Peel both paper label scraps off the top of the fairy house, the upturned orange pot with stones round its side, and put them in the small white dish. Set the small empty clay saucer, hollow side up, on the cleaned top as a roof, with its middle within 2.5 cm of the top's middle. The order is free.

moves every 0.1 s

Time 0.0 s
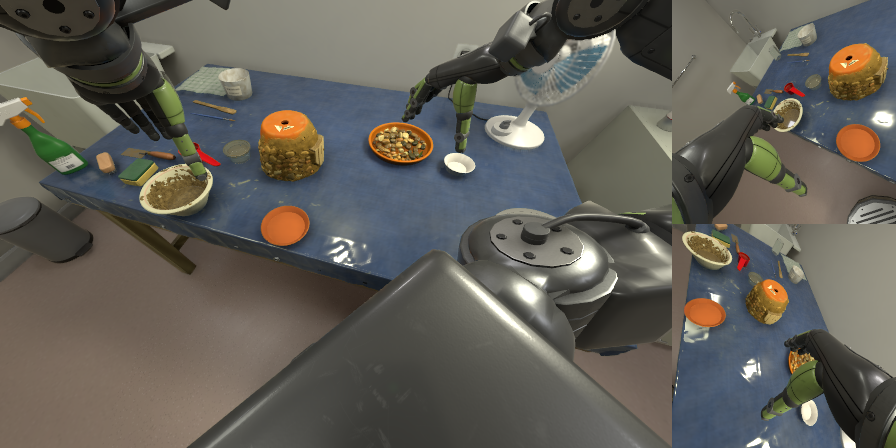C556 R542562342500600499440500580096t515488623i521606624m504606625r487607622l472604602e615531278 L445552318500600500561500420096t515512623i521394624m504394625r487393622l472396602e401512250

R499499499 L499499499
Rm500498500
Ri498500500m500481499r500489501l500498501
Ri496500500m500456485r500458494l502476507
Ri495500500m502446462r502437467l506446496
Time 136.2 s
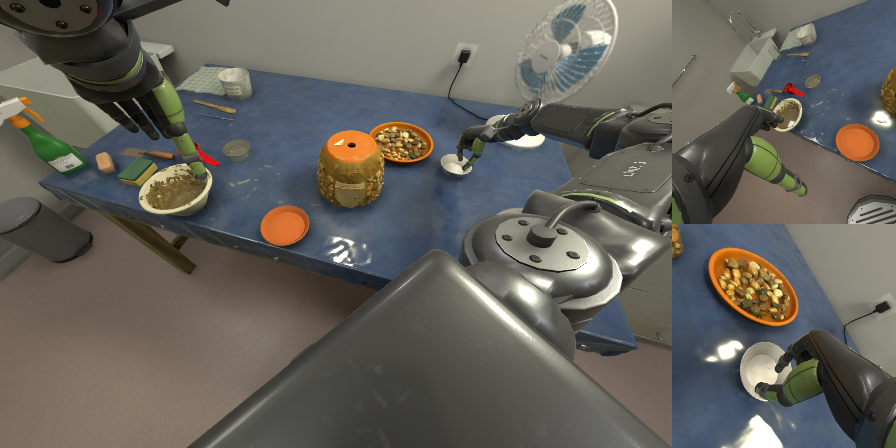C556 R602626401500600500463500593019t532510624i521548622m505541564r490537559l478538554e606549310 L446552318500600500561500420096t515512623i521394624m504394625r487393622l472396602e401512250

Rt489500500i499495497
Ri499496497
Rt497500500i500496497
Ri500497497
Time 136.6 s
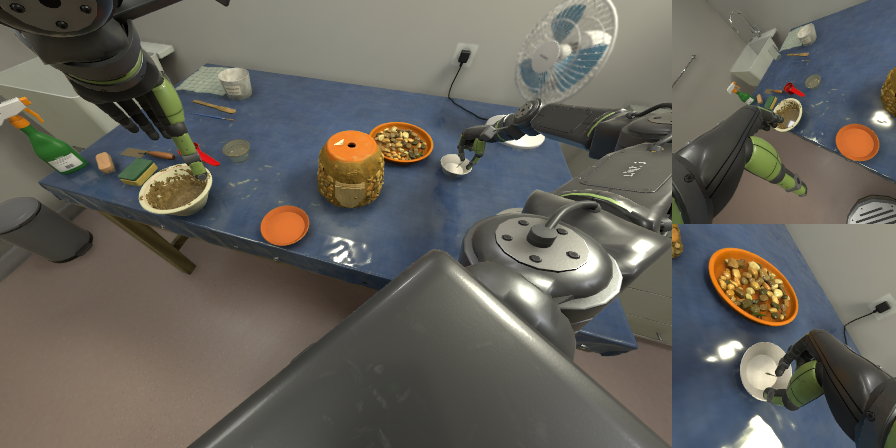C556 R602626401500600500463500593016t521510624i520542618m505541564r490537559l478538554e606549310 L446552318500600500561500420096t515512623i521394624m504394625r487393622l472396602e401512250

Ri500497497
Ri500498497
Ri500498497
Ri499498496
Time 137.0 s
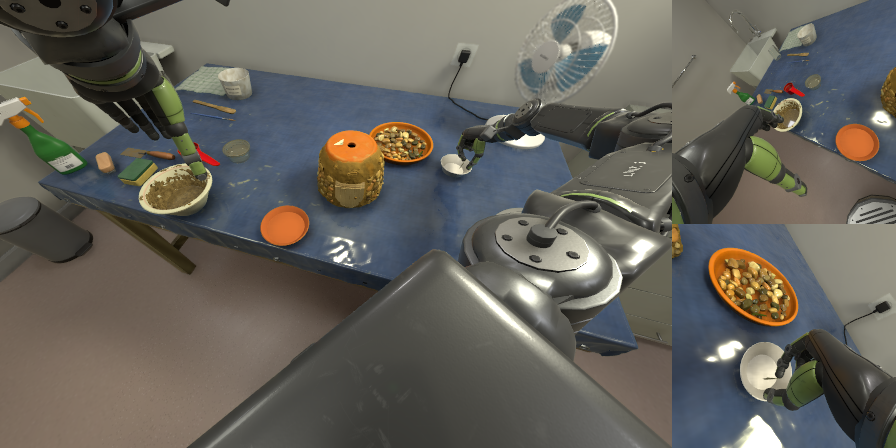C556 R602626401500600500463500593015t521509624i520539614m505541564r490537559l478538554e606549310 L446552318500600500561500420096t515512623i521394624m504394625r487393622l472396602e401512250

Ri500497496
Ri500497496
R497501500i500498496
R494503501i500498496
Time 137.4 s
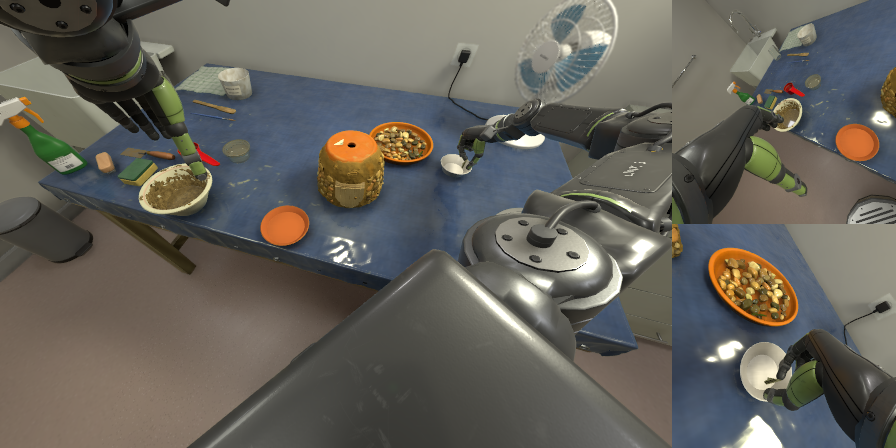C556 R602627401500600501463500593013t521510624i520535608m505541564r490537559l478538554e606549310 L446552318500600500561500420096t515512623i521394624m504394625r487393622l472396602e401512250

R492505501i500498496
R492504501i500498496
R495502500i500499496
Ri500499496
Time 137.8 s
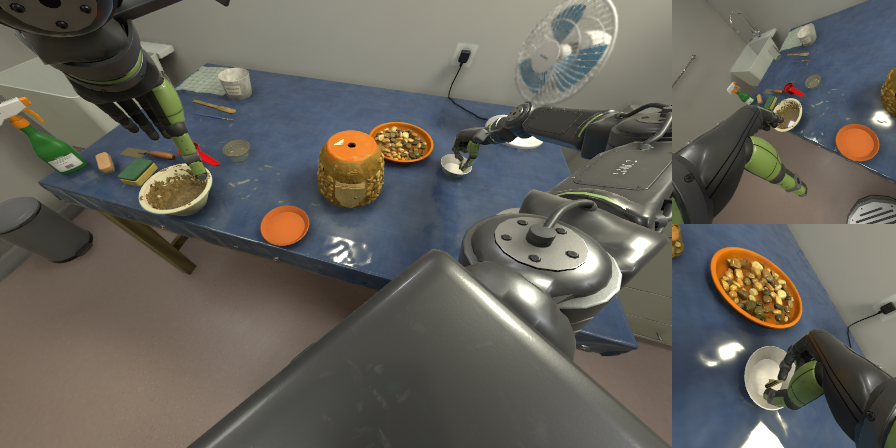C556 R599629402500600500463500593012t521510624i520533603m505541564r490537559l478538554e605550312 L446552318500600500561500420096t515512623i521394624m504394625r487393622l472396602e401512249

Ri500499496
Ri500499496
hold
hold
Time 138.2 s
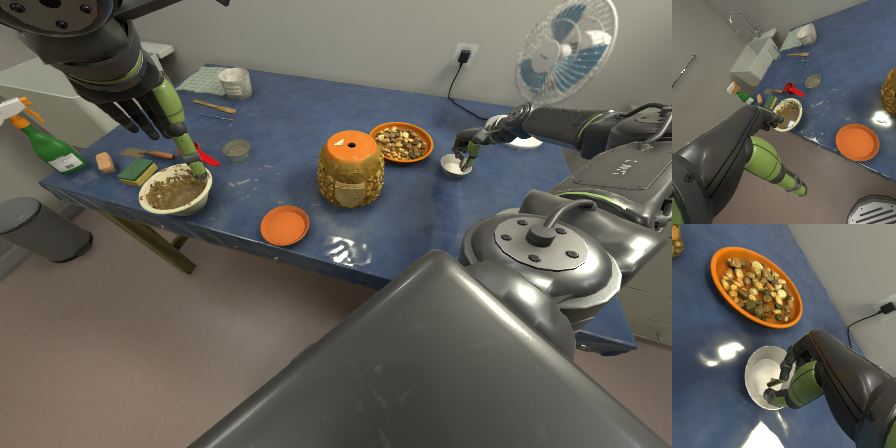C556 R599629402500600500463500593012t521510624i520532598m505541564r490537559l478538554e605550312 L446552318500600500561500420096t515512623i521394624m504394625r487393622l472396602e401512250

R499501500
R499505501
R498506501
R499505500
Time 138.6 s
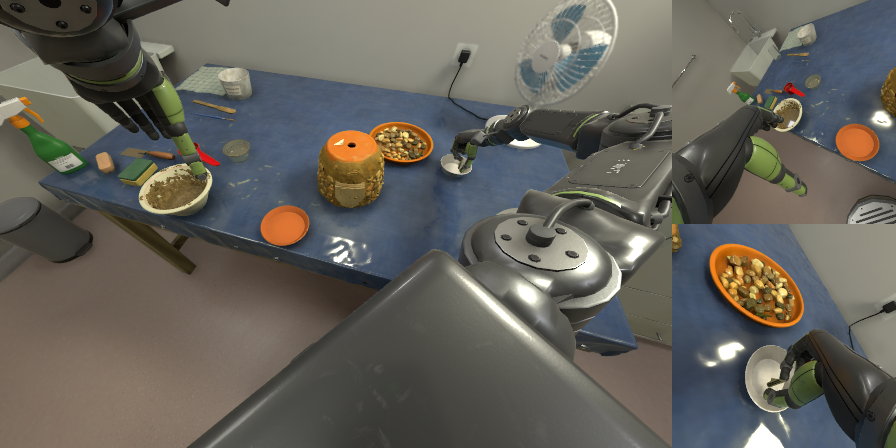C556 R599631403500600500463500593012t521510624i520532598m505541564r490537559l478538554e604551313 L446552318500600500561500420096t515512623i521394624m504394625r487393622l472396602e401512250

R499502499
hold
hold
hold
R499498499
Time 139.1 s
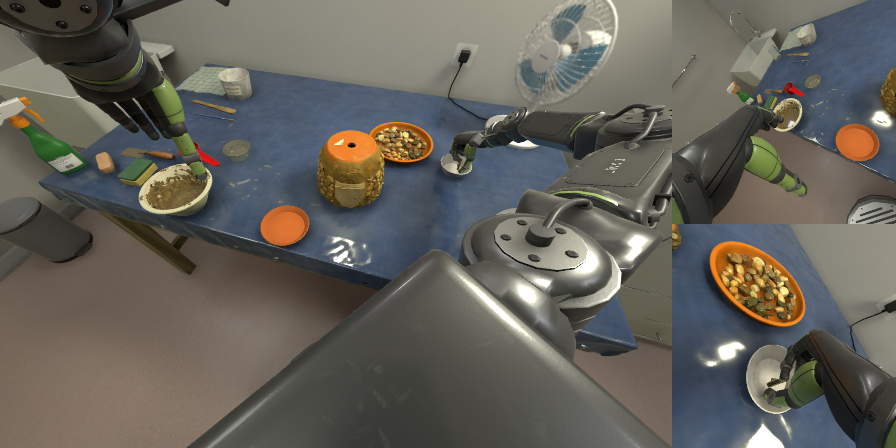C556 R599632403500600500463500593012t521510624i520532598m505541564r490537559l478538554e604551314 L446552318500600500561500420096t515512623i521394624m504394625r487393622l472396602e401512250

Rt501508500i500501505
Rt501524500
Rt500525500i500502505
Rt500522499i500501503
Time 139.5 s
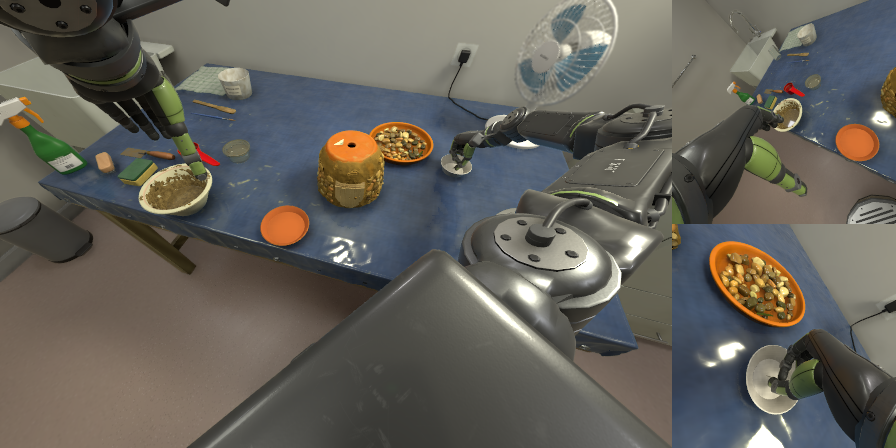C556 R599633403500600500463500593000t520528626i520535604m505541564r490537559l478538554e604551314 L446552318500600500561500420096t515512623i521394624m504394625r487393622l472396602e401512250

Rt501524495i500501503
Rt504529492i499500502
Rt504527491i499497499
Ri499494496
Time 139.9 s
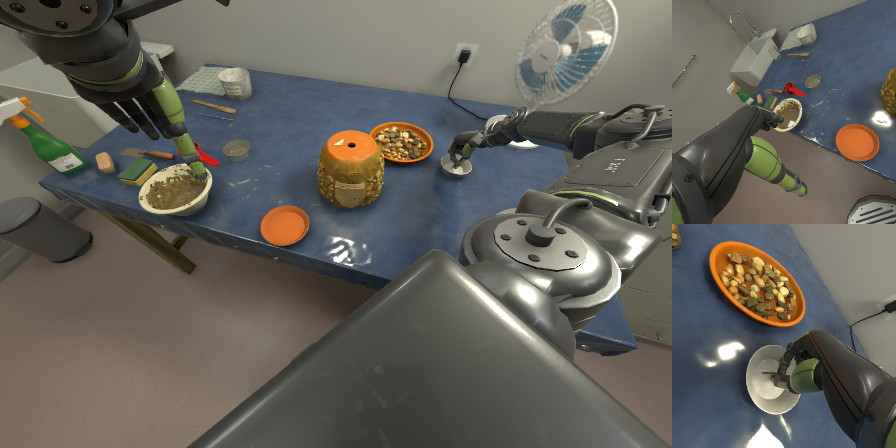C556 R599633403500600500463500593000t519536626i520541610m505541564r490537559l478538554e603551314 L446552318500600500561500420096t515512623i521394624m504394625r487393622l472396602e401512250

Rt503515496i499493495
Rt503507498
Rt502505498
Rt504509496
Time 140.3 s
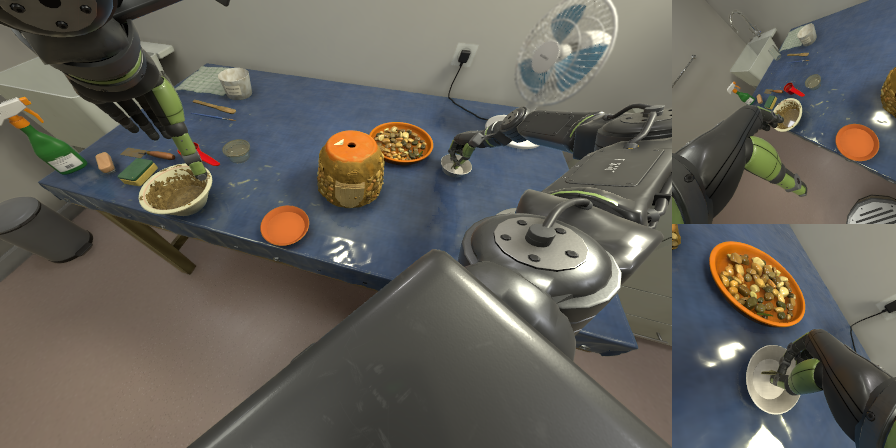C556 R599633403500600500463500593000t520533626i520540610m505541564r490537559l478538554e604551314 L446552318500600500561500420096t515512623i521394624m504394625r487393622l472396602e401512250

Rt505512495
R500498498500500498500t506517493
R501497497502500492500t504514496
R501495497505500486500t502508499
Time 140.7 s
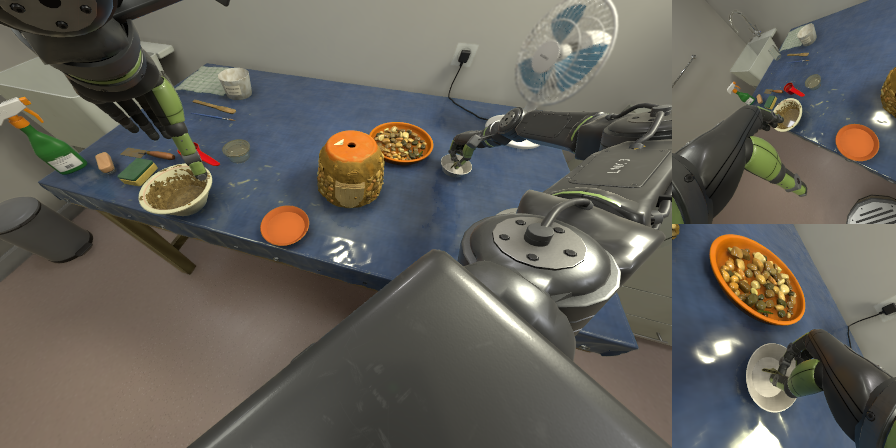C556 R600632403508600502463501593000t521533625i520540610m505541564r490537559l478538554e604550313 L446552318500600500561500420096t515512623i521394624m504394625r487393622l472396602e401512249

R500494497507500484500t501506500
R499494498508500484500t501506499
R499495498507499484500t501508498
R499496498506499484500t502514496
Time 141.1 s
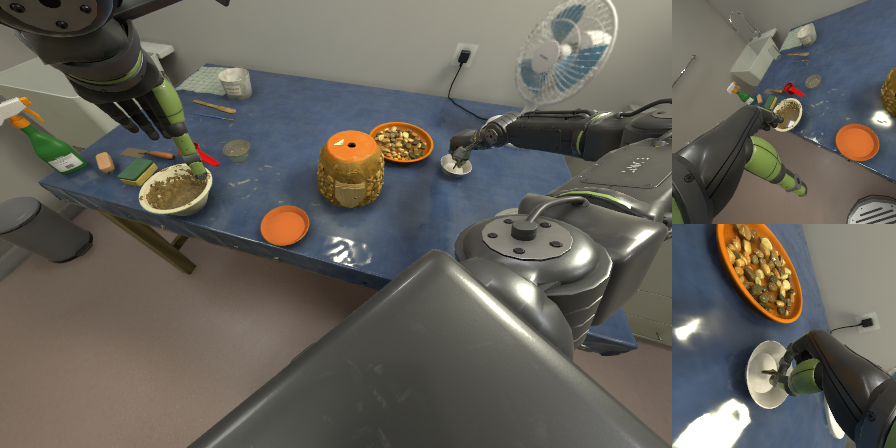C556 R601631403531594512463500593000t520532626i520539609m505541564r490537559l478538554e606547310 L446552318500600500561500420096t515512623i521394624m504394625r487393622l472396602e401512250

R499497498506500484500t503519494
R499497499507500484500t504524492
R499498499507500483500t505527490
R499498499507500483500t504530488
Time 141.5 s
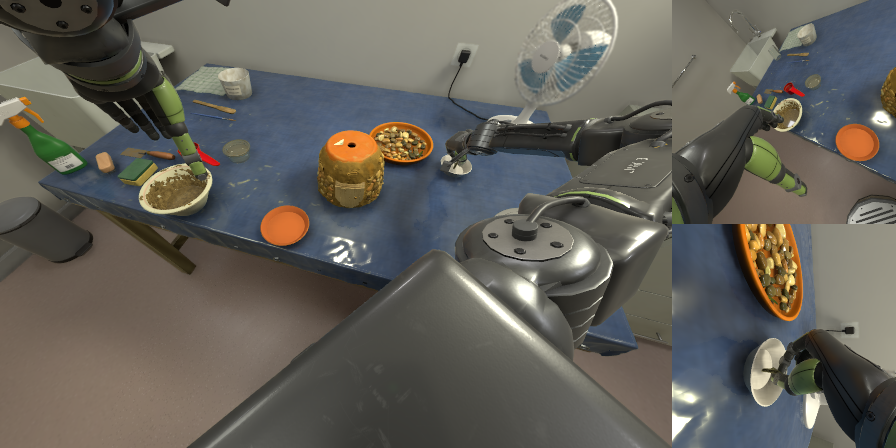C556 R601630403553582521463501593000t520536625i520542611m505541564r490537559l478538554e606547310 L446552318500600500561500420096t515512623i521394624m504394625r487393622l472396602e401512250

R499497499508500483500t504514496
R499498499508500483500t502506499
R499498500505500488500t502503499
Rt502504499i499492494
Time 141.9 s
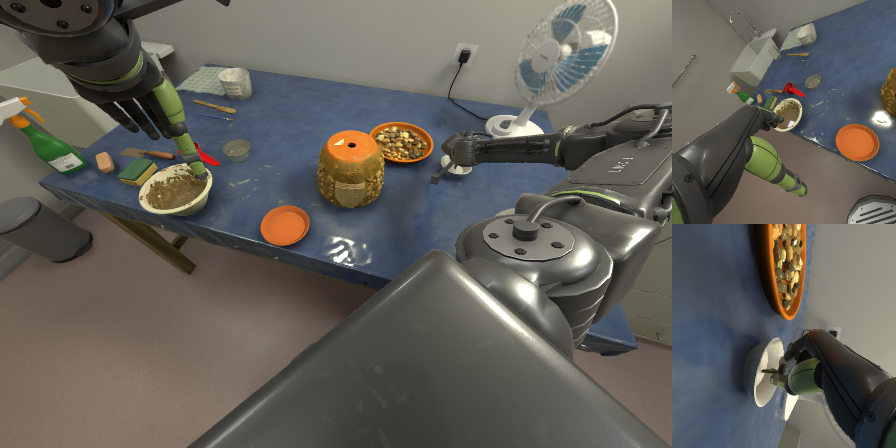C556 R602629403568568527463500593000t519533626i520540610m505541564r490537559l478538554e605549312 L446552318500600500561500420096t515512623i521394624m504394625r487393622l472396602e401512250

Rt503507498
R500498498t504513496
Rt505506498
Rt514482498i499493493
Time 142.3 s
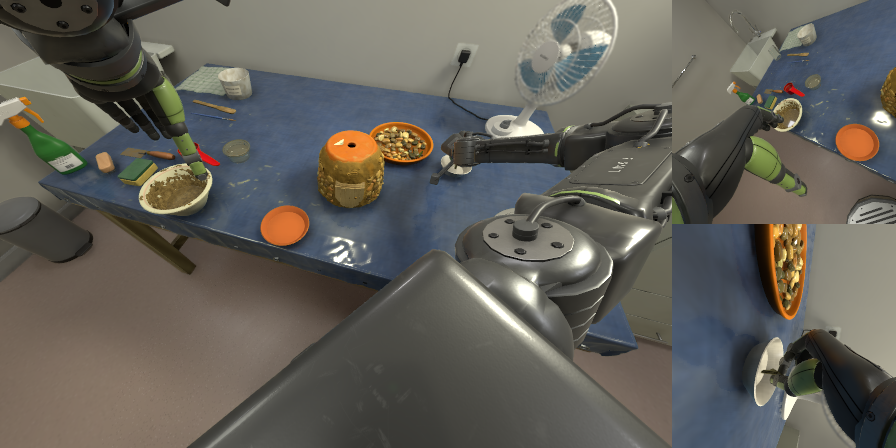C556 R602629403568568527463500593000t521532626i520539609m505541564r490537559l478538554e605549312 L446552318500600500561500420096t515512623i521394624m504394625r487393622l472396602e401512250

Rt515480498
Rt514478497
Rt512484497
Rt507493498
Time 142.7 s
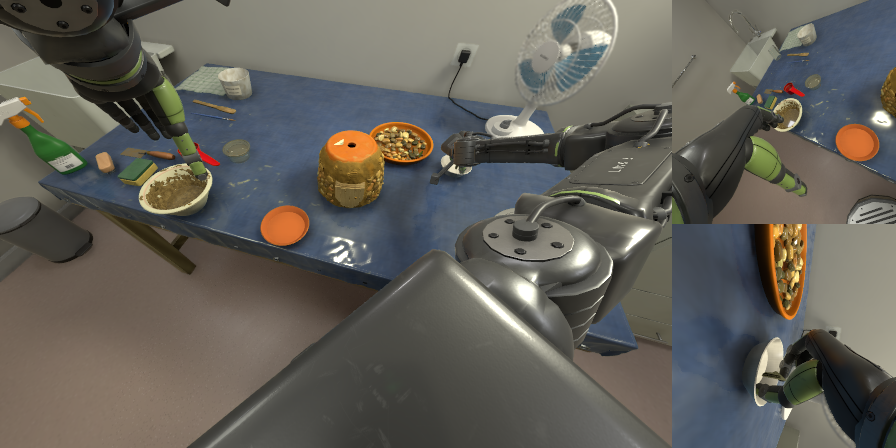C556 R602629403568568527463500593015t540507623i519533603m505541564r490537559l478538554e605549312 L446552318500600500561500420096t515512623i521394624m504394625r487393622l472396602e401512250

Rt502499500
hold
hold
hold
R500496499
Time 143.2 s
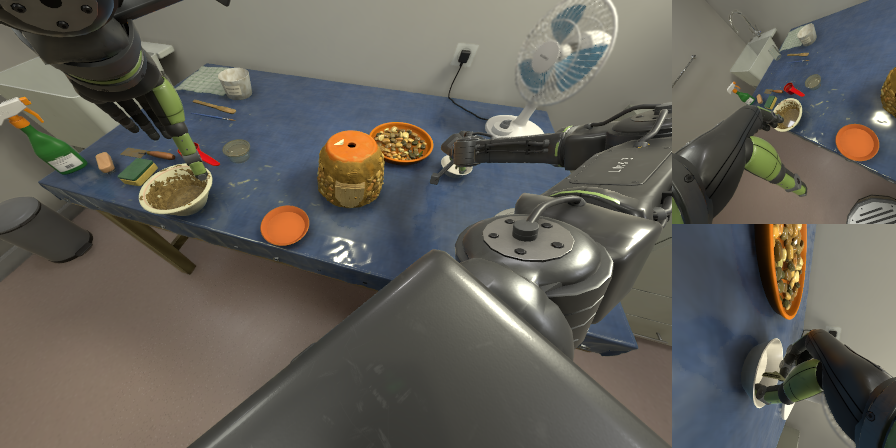C556 R602629403568568527463500593015t540507623i519533603m505541564r490537559l478538554e605549312 L446552318500600500561500420096t515512623i521394624m504394625r487393622l472396602e401512250

R500495499
R500495499
hold
hold
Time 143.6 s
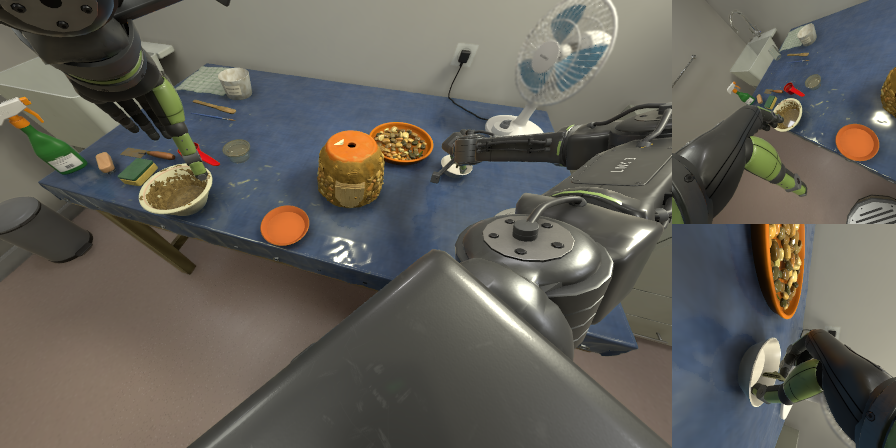C556 R602628403568568527463500593014t540508623i519533603m505541564r490537559l478538554e605549312 L446552318500600500561500420096t515512623i521394624m504394625r487393622l472396602e401512250

hold
Rt502506499
Rt501522500
Rt499530499
Rt498533495
